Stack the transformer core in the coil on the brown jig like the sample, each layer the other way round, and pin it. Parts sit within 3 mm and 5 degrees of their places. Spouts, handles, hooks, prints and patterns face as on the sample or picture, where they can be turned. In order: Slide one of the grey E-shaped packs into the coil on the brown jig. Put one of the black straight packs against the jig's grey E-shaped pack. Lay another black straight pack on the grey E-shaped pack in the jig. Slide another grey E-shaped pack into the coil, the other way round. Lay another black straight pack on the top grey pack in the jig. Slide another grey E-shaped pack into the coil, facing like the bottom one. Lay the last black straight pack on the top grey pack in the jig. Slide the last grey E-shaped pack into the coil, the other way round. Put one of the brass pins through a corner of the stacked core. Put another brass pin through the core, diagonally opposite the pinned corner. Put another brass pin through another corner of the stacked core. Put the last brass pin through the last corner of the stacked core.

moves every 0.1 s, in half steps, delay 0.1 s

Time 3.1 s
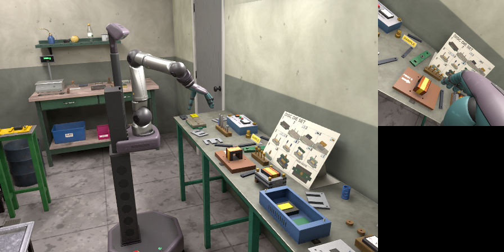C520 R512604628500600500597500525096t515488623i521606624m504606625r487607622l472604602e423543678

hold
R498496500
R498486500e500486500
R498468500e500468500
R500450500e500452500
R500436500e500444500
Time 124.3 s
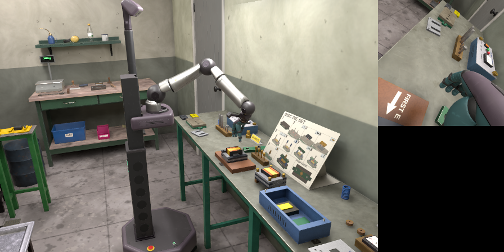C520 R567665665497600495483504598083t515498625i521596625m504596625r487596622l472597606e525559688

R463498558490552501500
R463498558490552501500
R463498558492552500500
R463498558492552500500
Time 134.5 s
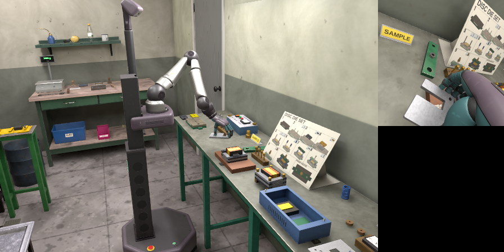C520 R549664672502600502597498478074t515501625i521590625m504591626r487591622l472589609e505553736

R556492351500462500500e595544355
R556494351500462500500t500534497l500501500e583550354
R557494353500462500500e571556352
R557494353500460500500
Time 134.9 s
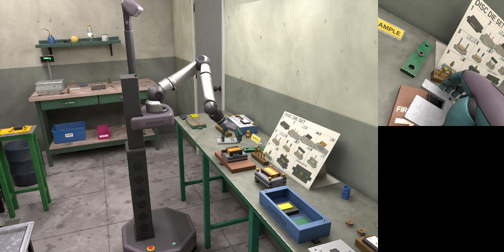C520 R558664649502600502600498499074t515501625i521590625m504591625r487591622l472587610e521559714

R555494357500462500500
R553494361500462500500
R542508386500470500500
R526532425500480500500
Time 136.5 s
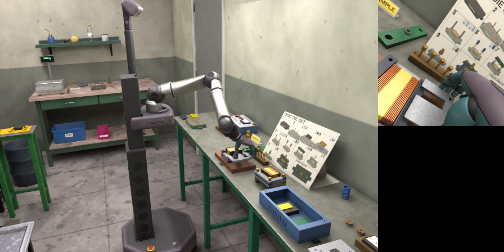C520 R571674618501600503596498529074t515501625i521590625m504591625r488591622l472588610e532579680

R498500508506502506500
R497500516
R491498522
R490496531
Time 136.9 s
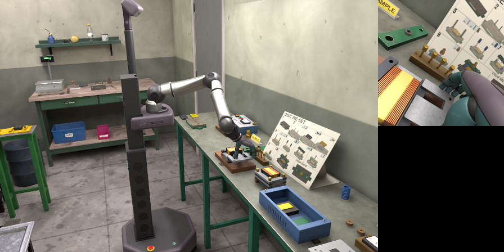C520 R571675620499600506596499528074t515501625i521590625m504591625r488591622l472588610e532579679

R488494535
R486494537
R486494535
R488496531
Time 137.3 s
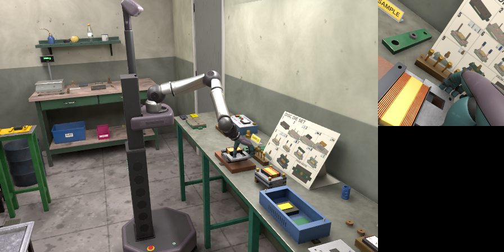C520 R569675625499600506596499529074t515501625i521590625m504591625r488591622l472588610e532578683

R491496522
hold
R496496508
hold
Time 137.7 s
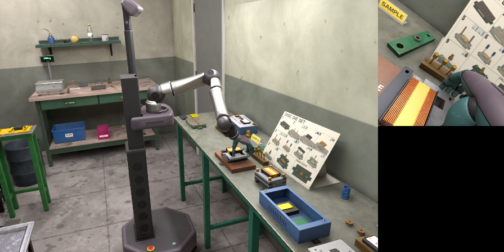C520 R568675628499600506596499528074t515501625i521590625m504591625r488591622l472588610e532576686

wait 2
R498500500t500526499i499486500m500493499r500496500
R500500500t500509501i500495501m500497500r500499500
R500498500t500499500i500501500m500501500r500501500
R500496502500500500500t500497500i500503500m500503500r500503500l500503499
R496488502496500498500t500496500i500505500m500505500r500505500l500505498
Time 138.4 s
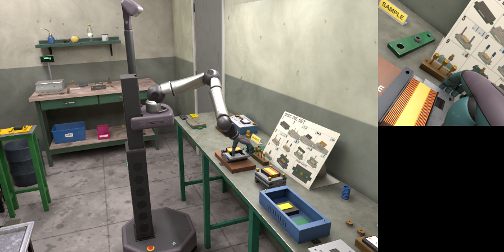C520 R568675628499600506596499528078t515499625i521591625m504592625r488592622l472588610e532576686

R494480502494498496500t500495500i500508500m500507500r500507500l500508497
R496474498494498496500t500497500i500505500m500505500l500507497
R504474492t500501500l499507497
R521480481498500498500t500502500l499505498
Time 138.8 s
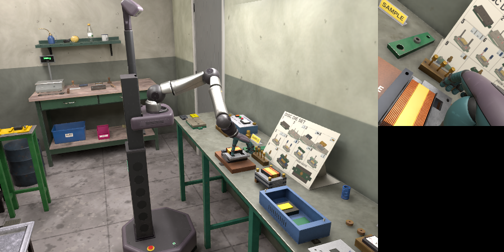C520 R568673628500600504596499529090t515494625i522599625m504598625r488599622l473594607e531574687

R536488468t500501500
R550498457
R552506451
R542518460
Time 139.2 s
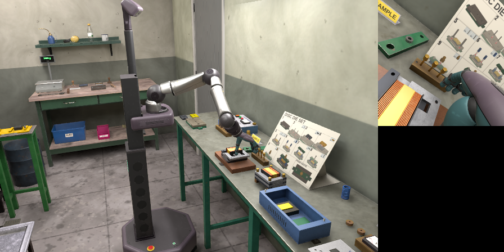C520 R574671623501600503596498529088t515495625i521599625m504599625r488599622l472599605e531575685

R527524473
R510522493
R499516510
R493508522
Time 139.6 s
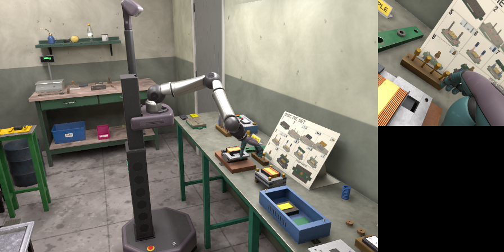C520 R578674619501600503596498529088t515495625i521599625m504599625r488599622l472599605e532580679

R490504531
R488500533
R488498533
R489498529
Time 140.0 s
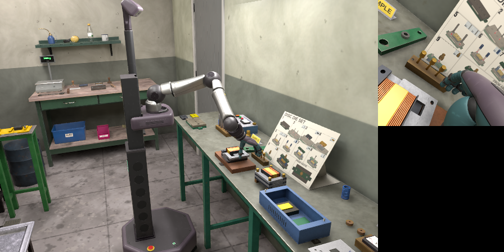C520 R577675623501600503596498529088t513495624i521599625m504599625r488599622l472599605e532579682

R491498522t502500500
R493498516
R495498512t503500500
hold
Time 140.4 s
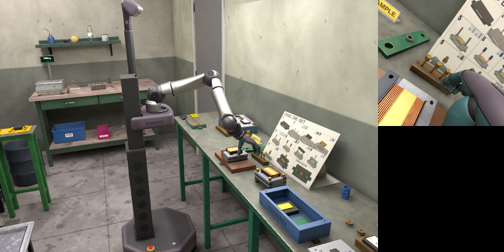C520 R576675627501600503596498529088t514495624i521599625m504599625r488599622l472599605e532577685

hold
hold
hold
hold
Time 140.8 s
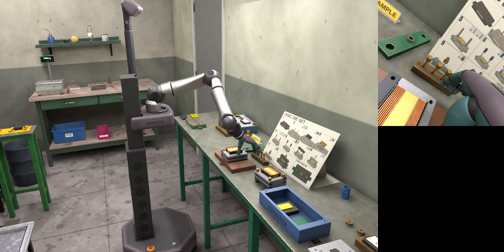C520 R576675627501600503596498529088t515495624i521599625m504599625r488599622l472599605e532577686

hold
R496498502
R496498504t501499500
hold
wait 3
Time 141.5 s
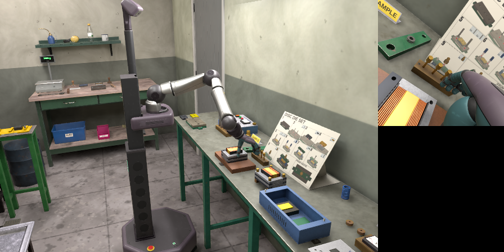C520 R576675628501600503596498529089t515495624i521599625m504599625r488599622l472599605e532577686

R498480498e498496506
R500462494
R500444496t502500500
R498440500t500501500
R496446504
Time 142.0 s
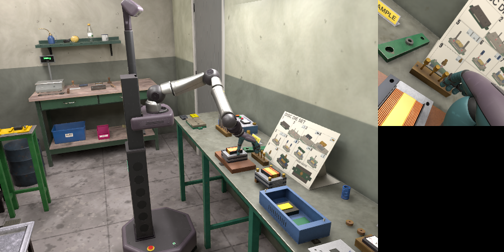C520 R576671627501600503596498529089t516495624i521599625m504599625r488599622l472599605e531575687

R496458506t499500500
R496472504
hold
hold
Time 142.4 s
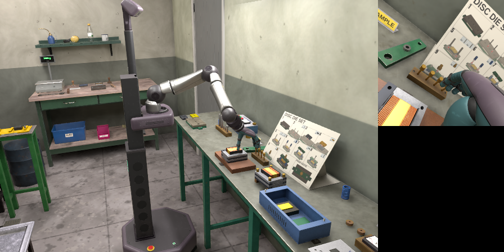C520 R576664628501600503596498529088t516495624i521599625m504599625r488599622l472599605e530570689

hold
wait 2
Rt500498500i500502500m500501500r500492500l501499501
Rt500496499i501505499m501504500r500465493l502480505
Rt500494499i502506499m502506500r502446470l506451494
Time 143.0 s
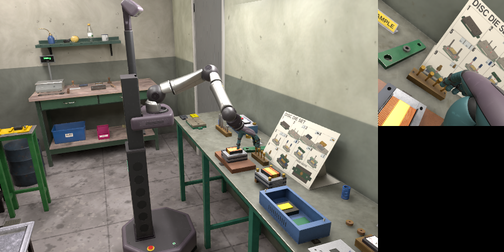C520 R576663628501600503596498529090t515494624i522599625m504599625r488597622l472598606e530570689

Rt500495499m502506500r503455454l507444468
Rr502479456l504466452
Rr501496475l501491464
Rl500501486
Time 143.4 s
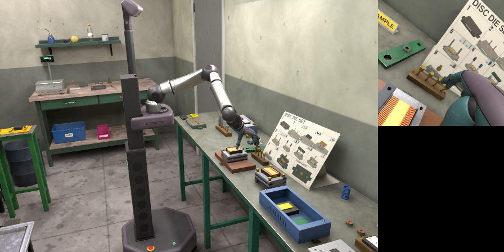C520 R576663628501600503596498529096t515488623i523606624m506605625r490540576l479537576e530570689

Rl500501496
R512498505500504500500t500511501i500488501m500488500r500500499l501501497
R537498512500508498500
R571498524498516498500t500514501i500488500m500489500
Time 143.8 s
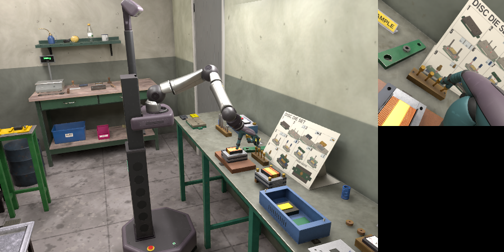C520 R576663628501600503596498529096t515491624i523602625m506603625r490540567l478539561e530570689

R600500533498522496500t500512500i500490500m500488500
R610506536496524496500t500512500i500489500m500488500e508530540
R598518533496522496500t500512500i500489500m500488500
R573532526498518498500t500511500i500489500m500488500
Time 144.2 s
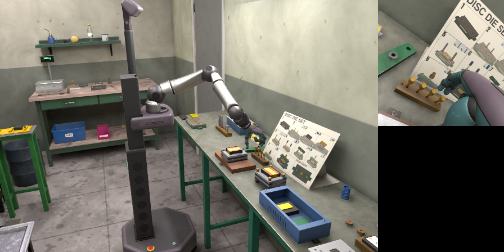C520 R589664632502600502598498519062t515508625i523585626m506586625r490540566l479539560e530572693

R543546516t500510500i500488500m500488500
R518550507500506498500t500509500i500488500m500489500
R504548504t500509500i500494500m500494500
R500536500t500503500i500496500m500496500
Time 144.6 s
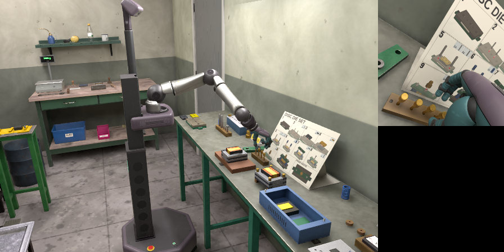C520 R598670635503600501599497512034t515521625i523570626m506571626r490540566l479539560e532578695

R498522500m500499500
Rt500504499i500497499m500497499r500500499
Rt500502500i501500500m500499500
Ri500501500
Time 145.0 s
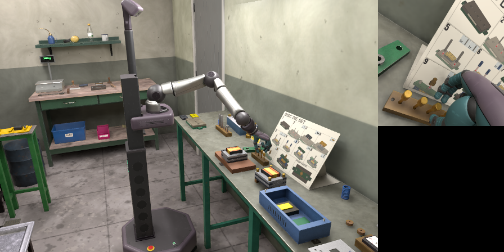C520 R599674635503600501599497512026t515525624i523566625m506567625r490540566l479539560e532581695

Rm500501500
hold
Rt500506500i500495500m500495500
Rm500495500
Rt500506500i500495500m500495500
Rt500505500i500494500m500495500
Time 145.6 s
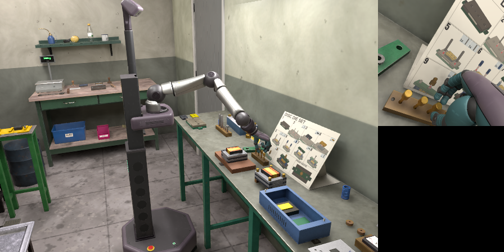C520 R599675635503600501599497512017t515531625i524563626m506563625r490540566l479539559e532581694

Rt500505500i500495500m500495500
Rt500505500i500494500m500495500
Rt500501500i500494500m500499500
Rt500505498i500498499m500498499
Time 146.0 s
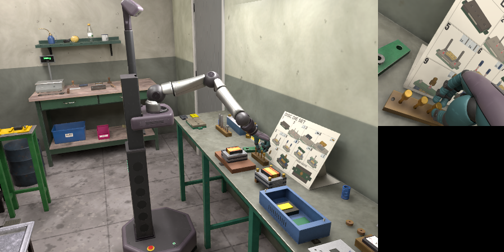C520 R599675635503600501599497512008t515535625i524558626m506558626r490540566l479539559e532581694

Rt501512496i499496498m500495498r500501498l500500498
Rt501515495i499496497m500494497r500500497
R498490502t501513496i498494498r500500497l500500497
R498478502m500493497r500500497
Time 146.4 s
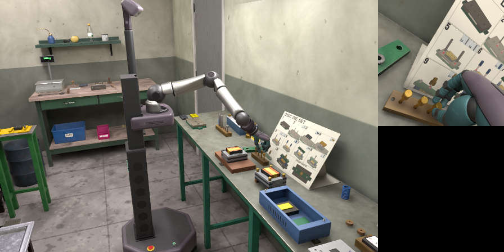C520 R599675635503600501599497512005t516537624i524557626m506558626r490540564l479539558e532581694

R498462502t501513496i498493498r500500497l501501498
R498454500r500500497l501501498
R498438500t501514495i499493497r500500497l500501498
R498420500l500500498e487460515
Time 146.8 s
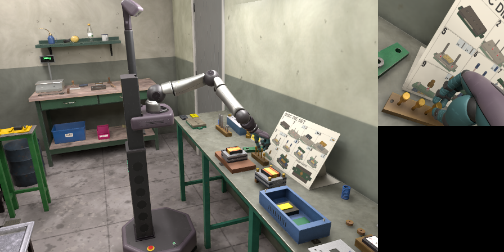C520 R599671635503600501599496511005t516537624i523557626m507557625r490540560l479540555e532578695

R482408509500504500500r500501498l500500498e480448533
R453410522500514500500t501514495m499492496r500501498l500501498
R422428538500524500500t501515495i498492497
R397456553500532500500r499501499l500501499
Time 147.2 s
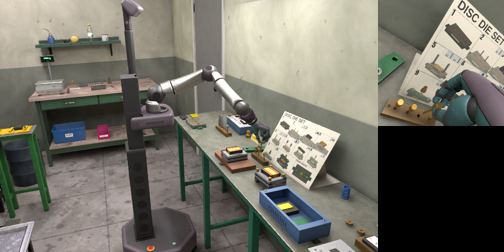C520 R597658636504600500599496509005t516537624i524556625m506557625r490541558l479541552e529570699

R385478560500538500500t501517494m500492496
R381492562500538502500i498491497r499501499l500500499e441448599
R391502554500536502500r500502499
R408512545500530502500m499491496
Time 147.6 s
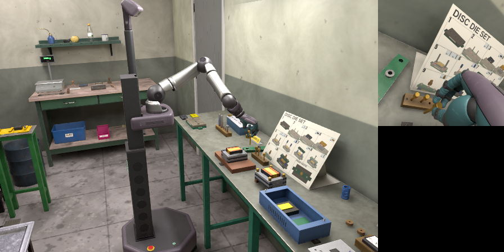C520 R581653644504600500600496491005t516537624i524556625m506557625r490542556l478542551e521559714

R436520531500520502500
R461530516500512502500
R480528507
hold
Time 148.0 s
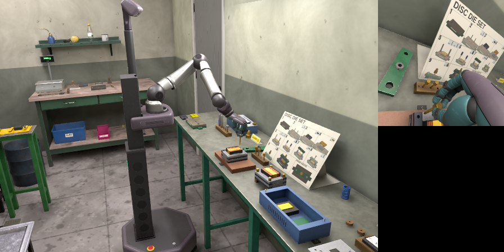C520 R569655650503600499597496478004t515537624i524556625m506557625r490543556l478542551e516557723

R496510500
hold
hold
hold
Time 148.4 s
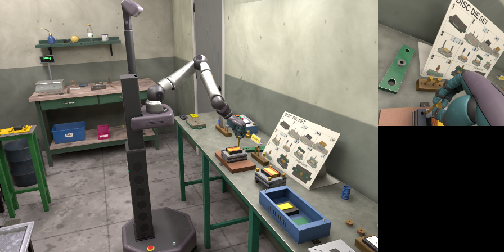C520 R568658651503600499597497477004t515537624i524556625m505557625r490543556l478542551e516558723

hold
hold
R500498498
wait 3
R500504500
R500508500
R500514502
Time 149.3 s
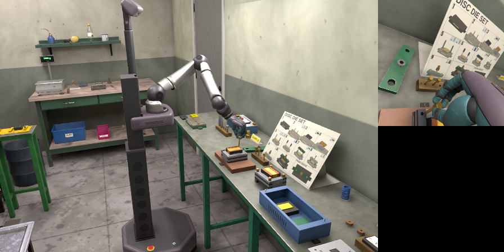C520 R569658651503600499597497477004t515537624i524556625m505557625r490543556l478542551e516558723

R498516500500500498500
R496520500498500494500
R492522498498500492500
R492526498497500490500
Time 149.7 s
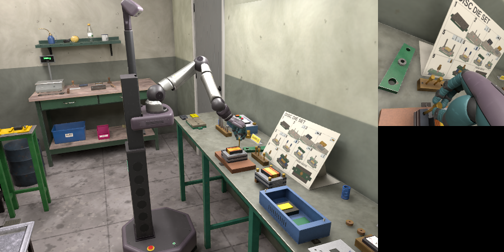C520 R569661651504600499597496477004t515537624i524556625m505557625r490543556l478542551e517560723

R494530498e514538507
R496534498e514540507
R496534498
R498534500
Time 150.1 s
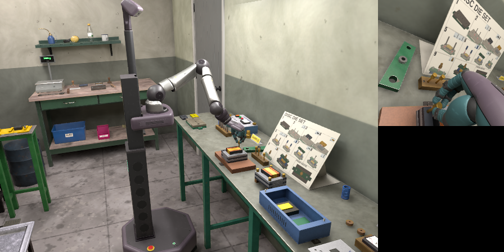C520 R568666651508600498597492477004t515537624i524556625m505557625r490543556l478542551e519565725

R498532500
R498528498
R498522498
R498514498
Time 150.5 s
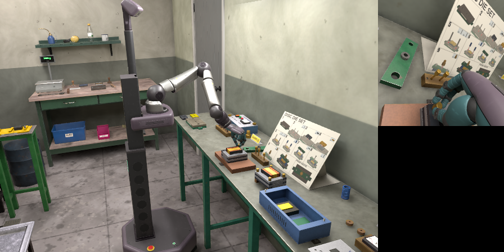C520 R568671651508600498597492477004t515537624i524556625m505557625r490543556l478542551e521570725

hold
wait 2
R498502498t501513495i498493497m500494497
Rt500504499i499498499m500498499
R498500500t500499500i500501500m500501500
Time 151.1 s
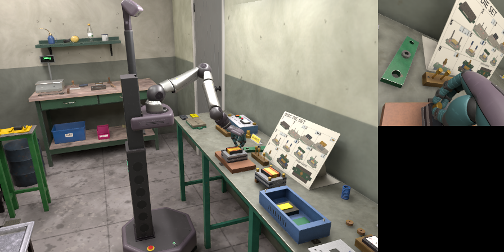C520 R568672651508600498597492477005t515537624i524556625m505557625r490543556l478542551e522571724

R498494500t500497500i500503500m500503500
R502472498t500495500i500505500m500505500
R510450495500502500500t500490500i500510500m500510500r500498504l500499504e486464499
R545448486500508502500t500493500i500508500m501507500r500499503l500499503e491464486
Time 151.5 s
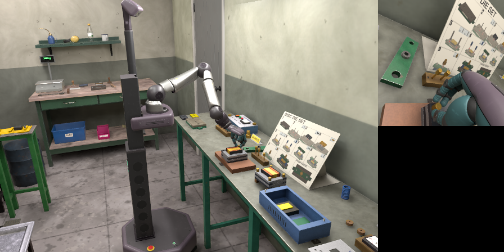C520 R568670651508600498597492477014t515532624i524561625m505562625r490543556l478542551e521571724

R585464474502516504500i500504500r500498506l501498506e504476470
R618482464502520506500r500499504l501500503e518492453
R632492459502524506500r500500504l500500503
R620504464500522504500r500500502l500500502
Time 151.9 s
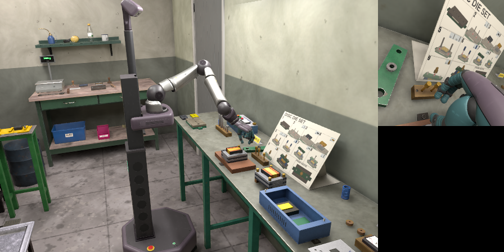C520 R581665647505600499595495470025t515527624i524567625m506567625r490541562l478540557e521566721

R599514469500518502500r500500502
R563530481r500500502
R534542490r500500502l501500501
R512546495r500499501
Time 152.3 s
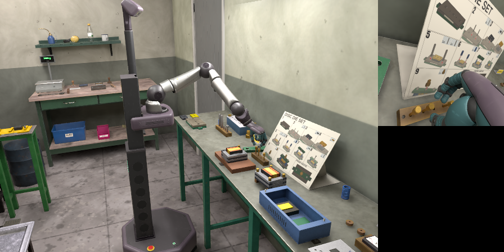C520 R596668643503600499592497461025t515527624i524567625m506567625r490541565l478540558e525569713

R502542498r500499501l500499501
R498530498
R498516500
hold
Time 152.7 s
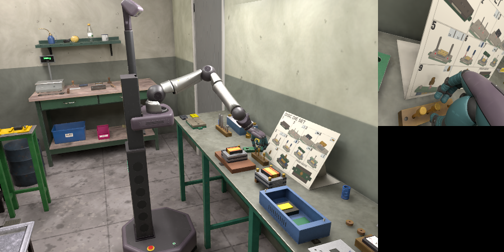C520 R596674642503600499592497461025t515527624i524567625m506567625r490540566l478539560e528574711

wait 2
Rt500505500i500495500m500495500
hold
Rt500505500i500494500m500495500
Rt500505500i500494500m500495500
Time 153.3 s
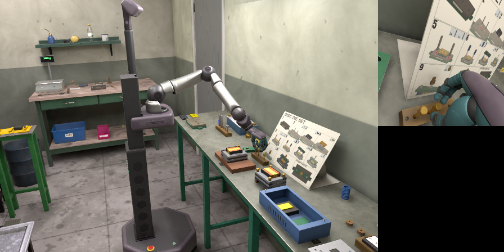C520 R597675642503600499592496461018t515530624i524563626m506564625r490540566l478539560e528574711

Rt500504500i500494500m500495500
Rt500504500i500494500m500495500
Rt500501500i500494500m500495500
Rt500502499i500498499m500499499
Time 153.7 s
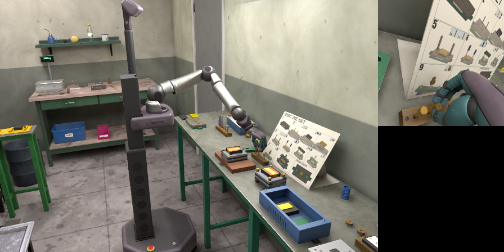C520 R597675642503600499592496461008t515534625i524557626m506558626r490540566l478539560e528574711

Rt500509497i499497498m500497498r500500499l501500499
Rt501516495i498495498m499495497r500500497l501500497
Rt502519493i498492497m499492496
Rt502517494r500500497l501500497
